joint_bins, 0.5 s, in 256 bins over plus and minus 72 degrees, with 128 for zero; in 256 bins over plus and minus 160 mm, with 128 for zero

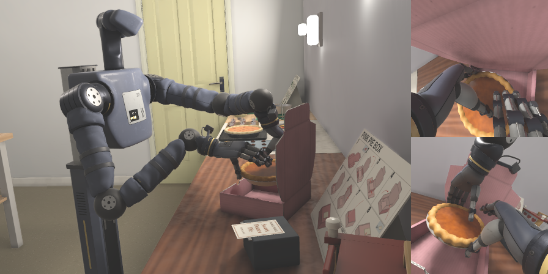R joints 21 18 -37 120 -14 -67 55, 574 -71 938, 54 22 -81, 84 -13 53, 96, tips 16 -16 121, 21 106 124, 4 106 125, -12 107 122, -28 105 102. L joints 76 0 -68 57 47 -96 76, 636 -20 930, -28 -14 -95, -85 -43 31, 96, tips 15 11 123, 21 -106 124, 4 -105 125, -13 -105 121, -28 -103 103. Torso joints 675. Base. Camera 873 -1203 1298, -36 91 -21, 93 36 -7

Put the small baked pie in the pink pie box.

120 130 127 120 120 141 135 240 128 128 128 128 128 128 128 128 128 128 128 128 128 128 128 121 126 125 122 124 137 127 231 128 128 128 128 128 128 128 128 129 127 127 129 128 128 128 127 128 128 128
